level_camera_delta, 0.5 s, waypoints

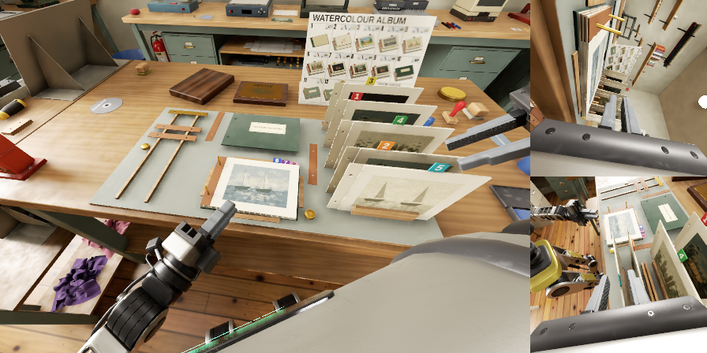R 307 208 211, -70 71 10, 13 -1 99, 33. L -73 345 185, 55 -4 83, -7 -100 0, 10. Base. Head -20 52. Camera 432, 0 79 62, 100 0 0

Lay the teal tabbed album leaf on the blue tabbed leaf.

R500562498499501500500 L500500500500500500500
